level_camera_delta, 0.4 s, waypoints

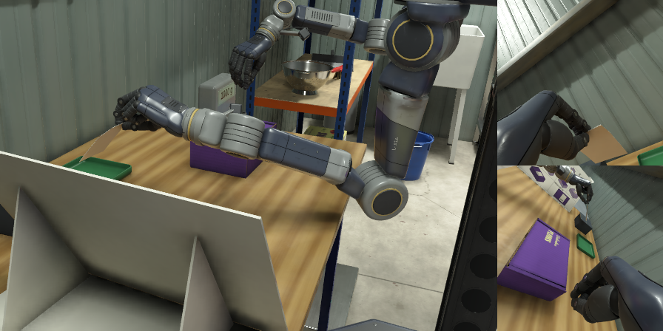R 11 345 1415, -21 97 -11, -56 -21 -80, 0, tips 15 41 124, 21 51 126, 4 50 125, -12 51 122, -27 53 109. L -213 312 937, -79 53 31, 53 84 -8, 0, tips 15 -39 123, 23 -49 125, 6 -52 125, -10 -43 56, -22 -42 51. Base. Camera 1280, 2 38 92, 100 -6 0

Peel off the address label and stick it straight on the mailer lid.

R487499494500500500500t501503499i500497499m500500500r500500500l500500500 L560497572501502500501t501488495i499504499m500505497r500500500l501501501 B500500500
